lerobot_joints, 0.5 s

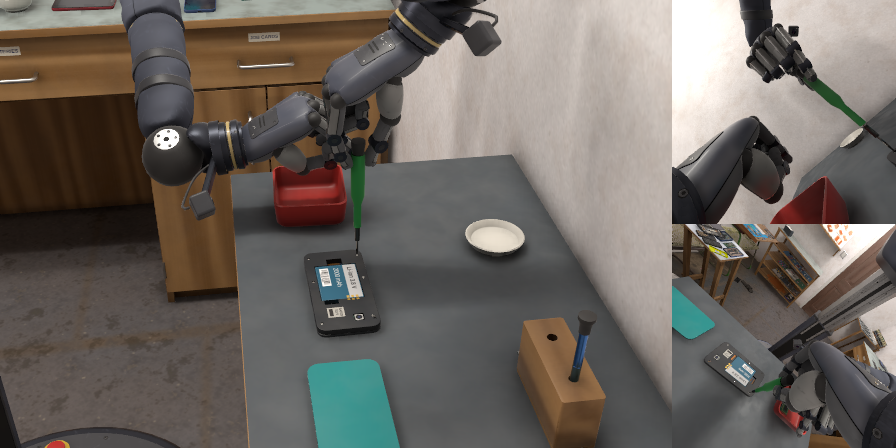R joints 73 3 -100 53 105 -101 -148, 475 -36 1021, -3 5 -100, -95 -32 1, 1, tips 16 36 124, 16 61 125, 7 45 63, -10 43 56, -22 42 51. L joints 16 18 -82 80 -79 -88 106, 465 77 961, 83 26 -49, -51 2 -86, 0, tips 21 -44 81, 17 -48 124, 6 -44 74, -10 -40 66, -23 -38 60. Torso joints 920. Base. Camera 509 -868 1489, -6 83 -56, 100 7 -1
{"right_j1.pos": 72.5, "right_j2.pos": 2.8, "right_j3.pos": -99.7, "right_j4.pos": 53.2, "right_j5.pos": 105.2, "right_j6.pos": -101.4, "right_j7.pos": -147.9, "right_grip.pos": 1, "right_thumb_x.pos": 15.6, "right_thumb_y.pos": 36.5, "right_thumb_z.pos": 124.2, "right_index_x.pos": 15.8, "right_index_y.pos": 60.9, "right_index_z.pos": 124.7, "right_middle_x.pos": 6.7, "right_middle_y.pos": 44.7, "right_middle_z.pos": 63.1, "right_ring_x.pos": -9.8, "right_ring_y.pos": 43.1, "right_ring_z.pos": 56.1, "right_little_x.pos": -21.8, "right_little_y.pos": 41.5, "right_little_z.pos": 50.9, "left_j1.pos": 15.8, "left_j2.pos": 17.6, "left_j3.pos": -81.6, "left_j4.pos": 79.9, "left_j5.pos": -78.8, "left_j6.pos": -87.9, "left_j7.pos": 105.9, "left_grip.pos": 0, "left_thumb_x.pos": 21.1, "left_thumb_y.pos": -44.0, "left_thumb_z.pos": 80.6, "left_index_x.pos": 17.2, "left_index_y.pos": -47.9, "left_index_z.pos": 124.4, "left_middle_x.pos": 6.1, "left_middle_y.pos": -43.7, "left_middle_z.pos": 74.1, "left_ring_x.pos": -10.2, "left_ring_y.pos": -40.4, "left_ring_z.pos": 66.4, "left_little_x.pos": -22.6, "left_little_y.pos": -38.3, "left_little_z.pos": 60.1, "t1.pos": 919.8, "forward.pos": 0.0, "left.pos": 0.0, "turn_left.pos": 0.0}

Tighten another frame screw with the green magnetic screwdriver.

{"right_j1.pos": 72.4, "right_j2.pos": 2.3, "right_j3.pos": -100.8, "right_j4.pos": 51.8, "right_j5.pos": 106.0, "right_j6.pos": -100.6, "right_j7.pos": -148.5, "right_grip.pos": 0, "right_thumb_x.pos": 18.5, "right_thumb_y.pos": 55.4, "right_thumb_z.pos": 117.2, "right_index_x.pos": 18.5, "right_index_y.pos": 43.5, "right_index_z.pos": 118.2, "right_middle_x.pos": 6.7, "right_middle_y.pos": 44.8, "right_middle_z.pos": 63.1, "right_ring_x.pos": -10.0, "right_ring_y.pos": 42.4, "right_ring_z.pos": 55.7, "right_little_x.pos": -21.2, "right_little_y.pos": 40.8, "right_little_z.pos": 51.5, "left_j1.pos": 15.8, "left_j2.pos": 17.5, "left_j3.pos": -81.6, "left_j4.pos": 79.6, "left_j5.pos": -78.8, "left_j6.pos": -87.8, "left_j7.pos": 106.0, "left_grip.pos": 0, "left_thumb_x.pos": 21.1, "left_thumb_y.pos": -43.9, "left_thumb_z.pos": 80.6, "left_index_x.pos": 16.8, "left_index_y.pos": -47.8, "left_index_z.pos": 125.0, "left_middle_x.pos": 5.9, "left_middle_y.pos": -43.9, "left_middle_z.pos": 74.8, "left_ring_x.pos": -9.9, "left_ring_y.pos": -40.3, "left_ring_z.pos": 66.1, "left_little_x.pos": -22.6, "left_little_y.pos": -38.4, "left_little_z.pos": 60.0, "t1.pos": 920.4, "forward.pos": 0.2, "left.pos": -0.1, "turn_left.pos": 0.0}
